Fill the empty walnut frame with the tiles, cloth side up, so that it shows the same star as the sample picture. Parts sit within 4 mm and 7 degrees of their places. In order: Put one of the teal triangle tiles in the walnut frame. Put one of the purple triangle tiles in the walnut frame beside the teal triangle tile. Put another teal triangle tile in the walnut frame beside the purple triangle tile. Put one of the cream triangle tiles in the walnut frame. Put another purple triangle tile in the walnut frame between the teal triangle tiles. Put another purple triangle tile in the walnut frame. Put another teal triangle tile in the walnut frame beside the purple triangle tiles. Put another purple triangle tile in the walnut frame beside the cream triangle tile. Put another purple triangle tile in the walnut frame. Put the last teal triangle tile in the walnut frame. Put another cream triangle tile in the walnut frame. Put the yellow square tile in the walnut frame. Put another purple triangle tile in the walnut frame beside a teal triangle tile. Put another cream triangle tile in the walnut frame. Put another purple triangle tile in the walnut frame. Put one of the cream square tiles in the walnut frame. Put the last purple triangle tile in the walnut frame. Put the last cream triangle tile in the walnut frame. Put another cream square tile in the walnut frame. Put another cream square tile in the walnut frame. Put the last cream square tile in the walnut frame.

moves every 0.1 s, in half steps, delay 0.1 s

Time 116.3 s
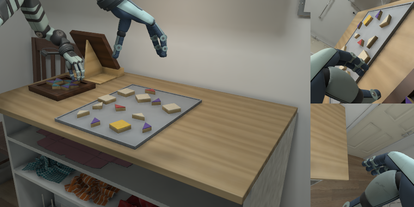C523 R489547419500600500596500528081t513490603i518589604m503590605r489590602e426502360 L418611573515598486429520568037t513485605i520435605m505435605r492466555e374519565

L580498425507510506500
L580498425507510506500
L582498426507510506500
L582500424505510504500
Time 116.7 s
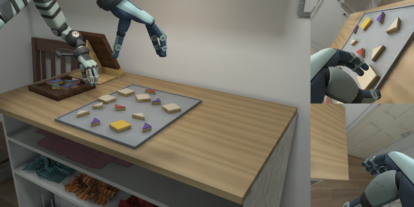C523 R489547419500600500596500528081t513490603i518589604m503590605r489590602e426502360 L435611557509599490434513574037t513485605i520435605m505435605r492466555e390514556

L580502425505510504500
L579502427505508504500
L581502427505508504500
L582504426505510504500
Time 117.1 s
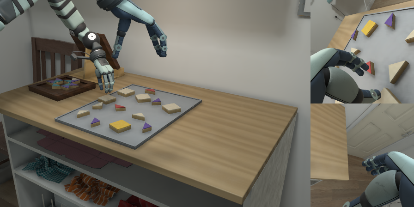C523 R489547419500600500596500528081t513490603i518589604m503590605r489590602e426502360 L452612541504600494439507579037t513485605i520435605m505435605r492466555e402513546

L580506425506510502500
L580508425506510502500
L579508429504510501500
L576510432504510501500
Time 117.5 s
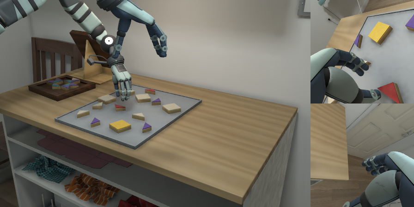C523 R489547419500600500596500528081t513490603i518589604m503590605r489590602e426502360 L469614525501600498445503583037t513485605i520435605m505435605r492466555e413517535

L567512440502510501500
L552516450502510501500
L535516466502508501500
L518510482501506498500
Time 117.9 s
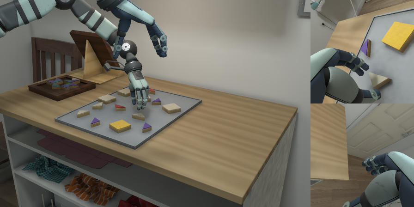C523 R489547419500600500596500528081t513490603i518589604m503590605r489590602e426502360 L483616513500600499451501587037t513485605i520435605m505435605r492466555e421526528

hold
hold
hold
hold
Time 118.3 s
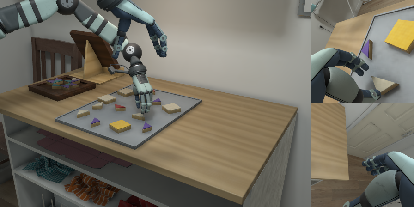C523 R489547419500600500596500528081t513490603i518589604m503590605r489590602e426502360 L486618510500600500454500589037t513485605i520435605m505435605r492466555e423529527

hold
L497500503
L496500505
hold
hold
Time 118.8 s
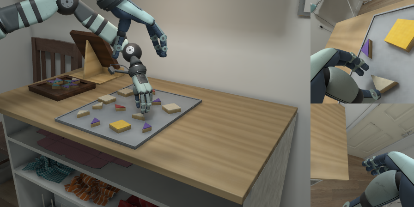C523 R489547419500600500596500528081t513490603i518589604m503590605r489590602e426502360 L486618510500600500454501589037t513485605i520435605m505435605r492466555e423529528

hold
L498510499
L498520499
L498524499
L498520501t500499500i500502500m500502500
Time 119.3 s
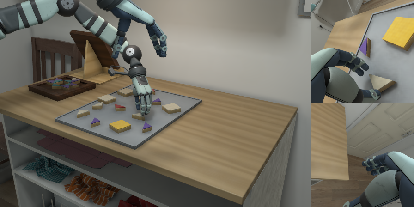C523 R489547419500600500596500528081t513490603i518589604m503590605r489590602e426502360 L486621510500600500454501589037t513485605i520435605m505435605r492466555e423531528

L498516501
L498508499
L498504499
hold
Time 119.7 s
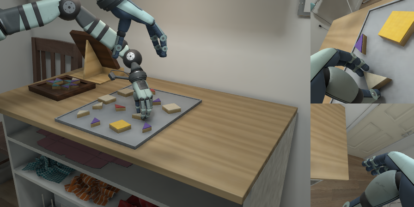C523 R489547419500600500596500528081t513490603i518589604m503590605r489590602e426502360 L486624510500600500454501589035t513484605i520437605m505437605r492466555e424534528

hold
Lt500497500i500502500m500502500
Lt500493500i500506500m500505500
Lt500490500i500509500m500509500
Lt500494500i500506500m500508500
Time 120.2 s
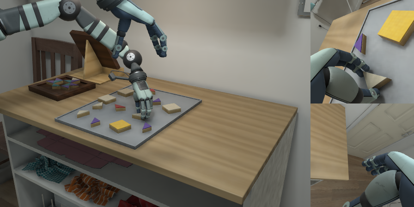C523 R489547419500600500596500528081t513490603i518589604m503590605r489590602e426502360 L487624510500600500454501589030t513482605i520439606m505439605r492466555e424534528

Lt500500499i499500500
Lt500495498i499504499m500501499
Lt501491498i499506499m500501499r500500499
Lr500500498
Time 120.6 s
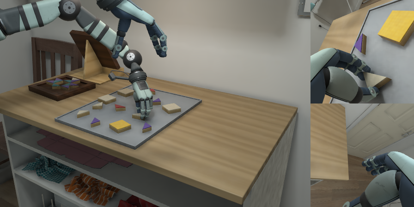C523 R489547419500600500596500528081t513490603i518589604m503590605r489590602e426502360 L487624510500600500454501589024t512480605i520442606m505446606r492466555e424534528

hold
L496490499t500493499r500500498
L496482499
L498470501r500500498
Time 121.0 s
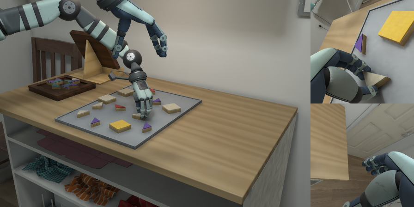C523 R489547419500600500596500528081t513490603i518589604m503590605r489590602e426502360 L486624510500600500454501589022t512478605i521442606m505445605r492466553e424533528

L493464502
L475464516499502502500
L452472530499504502500
L431478545500504500500
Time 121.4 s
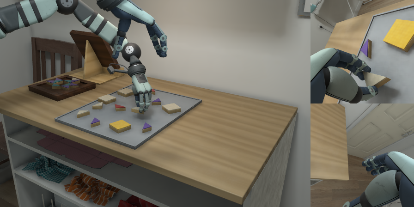C523 R489547419500600500596500528081t513490603i518589604m503590605r489590602e426502360 L485617512500600500454500589022t512478605i521442606m505445605r492466551e422528528

L416484555500504500500
L411488558500506500500
L408490559500506500500
L408492559500506500500
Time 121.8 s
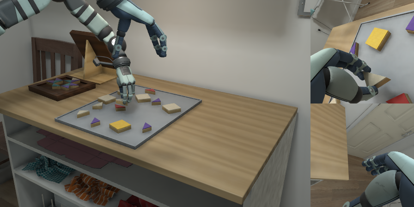C523 R489547419500600500596500528081t513490603i518589604m503590605r489590602e426502360 L469614522500600500457500590022t512478605i521442606m505445605r492466551e415518533

L408494559
L411494558499504502500
L409494557499506502500
L408496559t502493499r500499499
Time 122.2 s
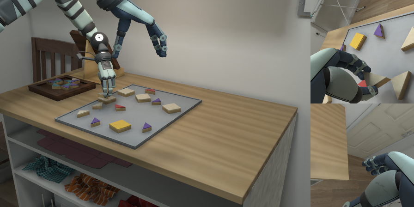C523 R489547419500600500596500528081t513490603i518589604m503590605r489590602e426502360 L450613535500600500460500592022t512478605i521442606m505445605r492466551e408513539

L408498559500504500500
L410498560500504500500
L409498557499506502500
L411500558
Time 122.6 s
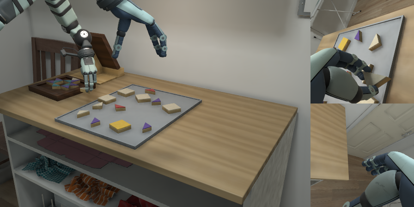C523 R489547419500600500596500528081t513490603i518589604m503590605r489590602e426502360 L431612548501600500463501593022t513478605i521442606m505445605r492465550e400510545

L409500557502504501500
L409502557502504501500
L411502556500506500500
L411502558500506500500
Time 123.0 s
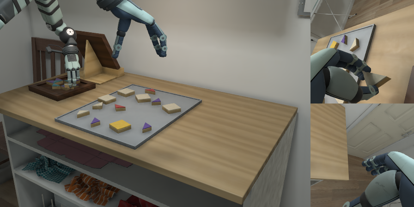C523 R489547419500600500596500528081t513490603i518589604m503590605r489590602e426502360 L412612561501600500466500594022t513478605i521442606m505445605r492465550e393511552

L408504559
L414508554499504502500
L424510547499506502500
L440512537
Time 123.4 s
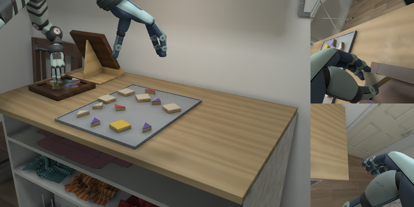C523 R489547419500600500596500528081t513490603i518589604m503590605r489590602e426502360 L393613573501600500470500595022t513478605i521442606m505445605r492465550e384515560

L457514525502504501500
L475508514
hold
hold
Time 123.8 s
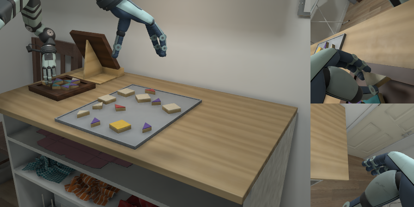C523 R489547419500600500596500528081t513490603i518589604m503590605r489590602e426502360 L384616580500600500472500596022t513478605i521442606m505445605r492465550e379519564

hold
hold
hold
L501498496
L502498494t500494499
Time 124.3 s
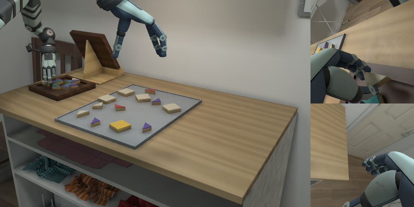C523 R489547419500600500596500528081t513490603i518589604m503590605r489590602e426502360 L384616580500600501472500596022t513478605i521442606m505445605r492465550e379519564

hold
hold
hold
L498504499498502501500
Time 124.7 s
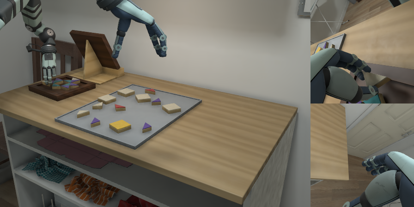C523 R489547419500600500596500528081t513490603i518589604m503590605r489590602e426502360 L384616579500600501472499596022t512478605i521443606m505445605r492465550e380519564

L498510499
L498514499498502501500
L500514500
L501510498
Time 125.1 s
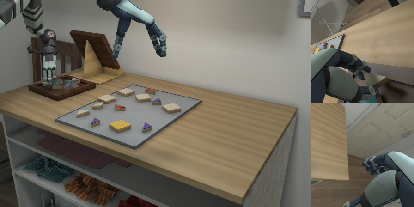C523 R489547419500600500596500528081t513490603i518589604m503590605r489590602e426502360 L384618580499600499474501596022t512478605i521443606m505445605r492465550e380521565

L501506498
L501504498
L501506498
L499506498
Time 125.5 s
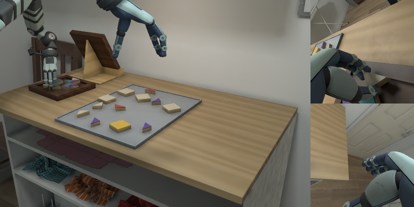C523 R489547419500600500596500528081t513490603i518589604m503590605r489590602e426502360 L384620580499600499474501597022t512478605i521443606m505445605r492465550e380523566

L497504495t501495499i499504499m500501500
Lt500498500i500501500m500501500
Lt500501500i500499500m500499500
hold
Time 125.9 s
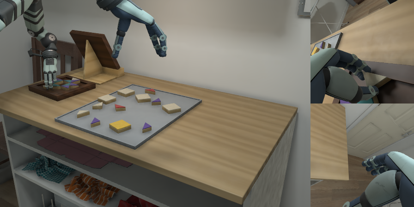C523 R489547419500600500596500528081t513490603i518589604m503590605r489590602e426502360 L384621579499600499474501596022t512479605i521442606m505445605r492465550e380523566

Lt500501500i500499500m500498500
Lt500501500i500499500m500498500
Lt500503500i500497500m500496500
Lt500506499i499494499m500492500r500500501
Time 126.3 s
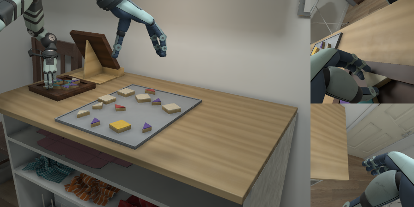C523 R489547419500600500596500528081t513490603i518589604m503590605r489590602e426502360 L384621579499600499474501596025t512480605i521441606m505444605r492465550e380523566

Lt500505499i499495499r500501503
Lt501502499i499498499r500501504
Li500501500m500499500
Lr500500502
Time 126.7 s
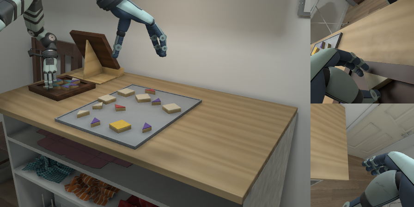C523 R489547419500600500596500528081t513490603i518589604m503590605r489590602e426502360 L384621579499600499474501597036t512485604i520436605m505436605r492466553e380523566

Li500501500
Lr500500501
hold
Lm500501500
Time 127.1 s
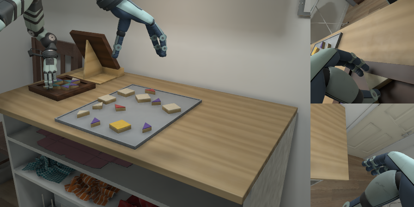C523 R489547419500600500596500528081t513490603i518589604m503590605r489590602e426502360 L384621579499600499474501597035t513484604i520437605m505436605r492466555e380523566

hold
hold
hold
L499492498
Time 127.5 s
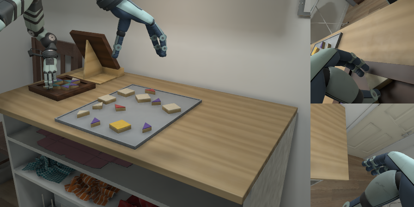C523 R489547419500600500596500528081t513490603i518589604m503590605r489590602e426502360 L384621579499600499474501597035t513484604i520437605m505437605r492466555e380523566

L499484498
L499478498
L502474494t500502500i500498500m500498500
L517472478500494500500t500506500i500494500m500494500
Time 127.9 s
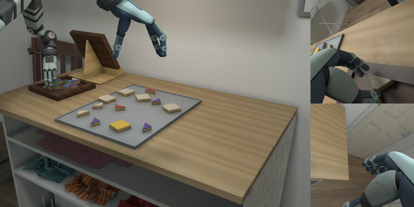C523 R489547419500600500596500528081t513490603i518589604m503590605r489590602e426502360 L384619579499600499474501597035t513484604i520437605m505437605r492466555e380522565

L537474459501490498500t500509500i500491500m500491500
L556480441501490498500t500511500i500490500m500489500e531462463
L566486427500490500500t500509500i500492500m500491500e539464457
L572490423500490500500i500495500e542468454
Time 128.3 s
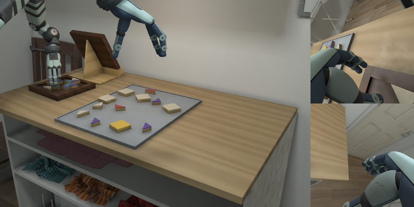C523 R489547419500600500596500528081t513490603i518589604m503590605r489590602e426502360 L394614570500600499468501595054t513494604i520427605m505427605r492466555e384515559

L573494421500490500500
L572494423500490500500
L572496423501490498500
L572496423501490498500
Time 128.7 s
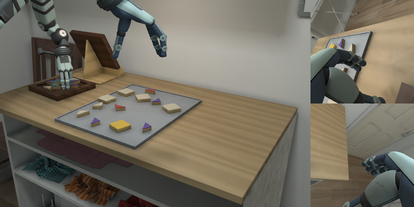C523 R489547419500600500596500528081t513490603i518589604m503590605r489590602e426503360 L409613553499600499461500592062t513498604i520424605m505423605r492466555e393509549

L572498423500490500500
L572498423500492500500
L572500423501492498500
L572500423501492498500
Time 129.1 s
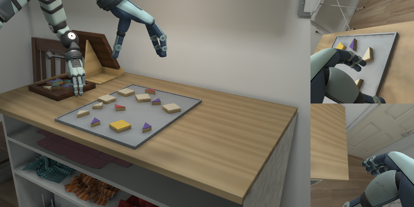C523 R489547419500600500596500528081t513490603i518589604m503590605r489590602e426503360 L425612537499600500455500589062t513498604i520424605m505423605r492466555e400506540

L572502423500490500500
L571502425500490500500
L571502425501492498500
L571504425501492498500
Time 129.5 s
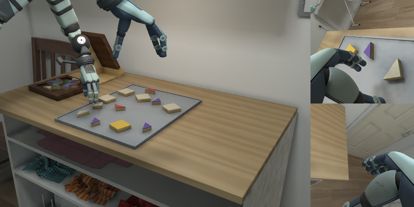C523 R489547419500600500596500528081t513490603i518589604m503590605r489590602e426503360 L440613520499600500449500586062t513498604i520424605m505423605r492466555e407505530

L571504425501490498500
L571506425501490498500
L571508425499490498500
L566508429498490499500
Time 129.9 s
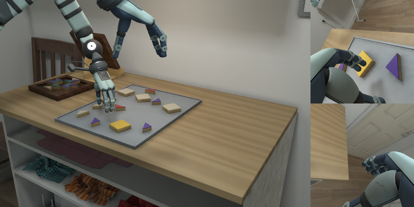C523 R489547419500600500596500528081t513490603i518589604m503590605r489590602e426503360 L454614506499600500444500583062t513498604i520424605m505423605r492466555e413507519

L559510438500490500500
L547514451501490498500
L531514465501492498500
L515508484
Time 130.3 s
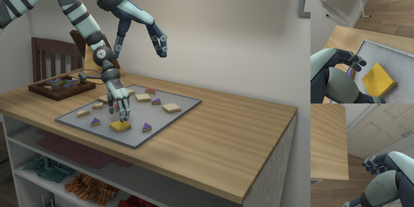C523 R489547418500600500596500528081t513490603i518589604m503590605r489590602e426503360 L468618491499600500437500578062t513498604i520424605m505423605r492466555e418512511

L503502497
hold
hold
hold
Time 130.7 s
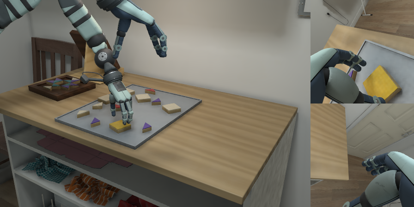C523 R489547419500600500596500528081t513490603i518589604m503590605r489590602e426503360 L469618490500600500437500577062t513498604i520424605m505423605r492466555e419513509

hold
L497500503
L496500505
hold
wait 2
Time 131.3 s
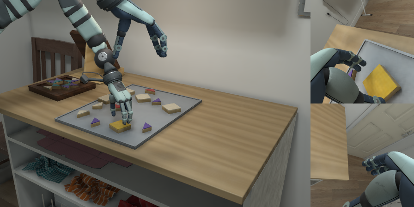C523 R489547419500600500596500528081t513490603i518589604m503590605r489590602e426503360 L469618490500600500437500577062t513498604i520424605m505423605r492466555e419513509

L498510501
L498520501
L498522501
L499520502t500499500i500501500m500502500
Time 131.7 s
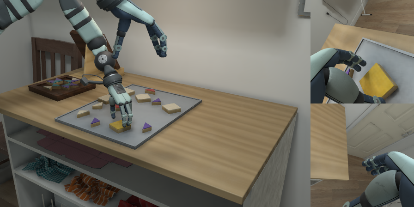C523 R489547419500600500596500528081t513490603i518589604m503590605r489590602e426503360 L469621490499600500437500577062t513498604i520424605m505423605r492466555e420515510

L498516501t500494500
L498510501t500499500
hold
hold
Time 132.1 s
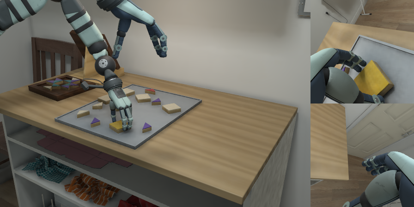C523 R489547419500600500596500528081t513490603i518589604m503590605r489590602e426503360 L469624490500600500437500577057t513495604i520424605m505425605r492466555e422517510

Lt500498500i500501500m500502500
Lt500494500i500505500m500505500
Li500508500m500508500
Lt500495500i500506500m500505500
Lt500499500i500499500m501500500
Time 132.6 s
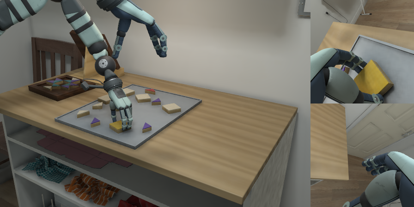C523 R489547419500600500596500528081t513490603i518589604m503590605r489590602e426503360 L469624490500600500437500577051t513493604i520429605m505430605r492466555e422517510

Lt500494500i499500500m500501500r500500499
Lt500491500i499502500m500503499r500500497
L498492499t500492500
L498482499i500504500m500504499
L498470501r500500498
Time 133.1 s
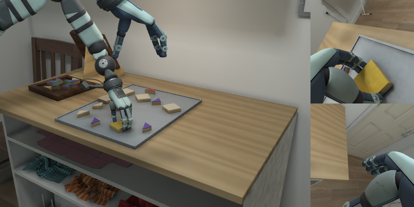C523 R489547419500600500596500528081t513490603i518589604m503590605r489590602e426503360 L469624490500600500437500577050t513491605i520429605m505429605r492466553e422517510

L495464505500498500500r500500498
L481464524500496500500r500500498
L464470546500496500500
L447478568498496499500r500499498
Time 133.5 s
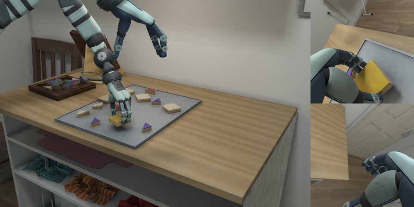C523 R489547418500600500596500528081t513490603i518589604m503590605r489590602e426503360 L468617492500600500436500576050t513491605i520429606m505429605r492466551e419512510

L437484582498496499500
L434488587500494500500
L431492588
L432494587500496500500e473492552
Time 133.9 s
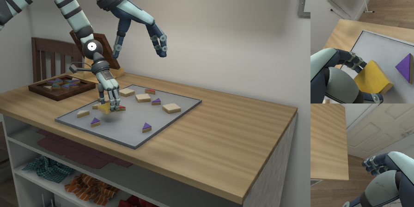C523 R489547419500600500596500528081t513490603i518589604m503590605r489590602e426503360 L456614509500600500433500574050t513491605i520429606m505429605r492465549e412506520

L433494589500496500500
L433494589500496500500
L432496587499496502500
L432496587499496502500
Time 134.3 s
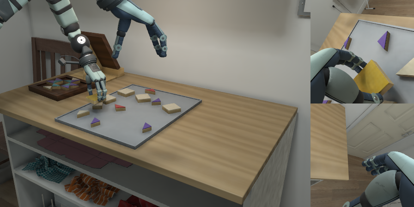C523 R489547419500600500596500528081t513490603i518589604m503590605r489590602e426502360 L442613527501600500431501572050t513491605i520429606m505429605r492465549e405504532

L433498589500496500500
L434498587500496500500
L434498587502496501500
L434500587502496501500
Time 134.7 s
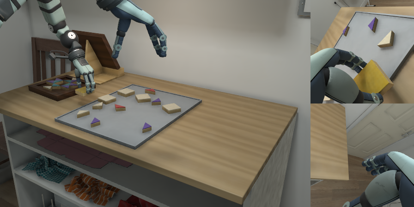C523 R489547419500600500596500528081t513490603i518589604m503590605r489590602e426502360 L428612546500600499429501570050t513491605i520429606m505429605r492465549e396505544

L432502587500496500500
L432502587500496500500
L434502587500494500500
L434502587
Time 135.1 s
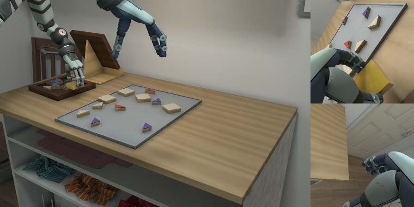C523 R489547419500600500596500528081t513490603i518589604m503590605r489590602e426502360 L416612563501600500427501568050t513491605i520429606m505429605r492465549e386509554

L435504583501496502500
L438506580501494502500
L441508575500494500500
L454512560
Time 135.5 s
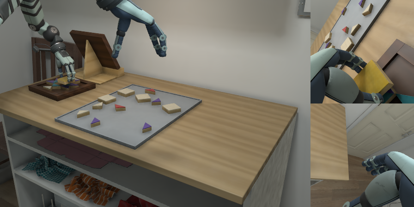C523 R489547419500600500596500528081t513490603i518589604m503590605r489590602e426502360 L401613584500600500424500565050t513491605i520429606m505429605r492465549e374515563

L468514541500496500500
L482510518
L495502505502498501500
hold
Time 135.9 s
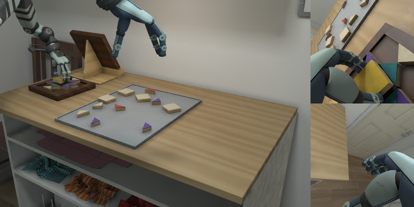C523 R489547419500600500596500528081t513490603i518589604m503590605r489590602e426502360 L394616593500600499422501563050t513491605i520429606m505429605r492465549e367522568

hold
hold
hold
L499498496
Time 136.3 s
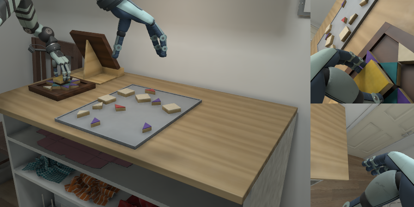C523 R489547419500600500596500528081t513490603i518589604m503590605r489590602e426502360 L394616593500600500422500563050t513491605i520429606m505429605r492465549e367522568

hold
hold
hold
hold
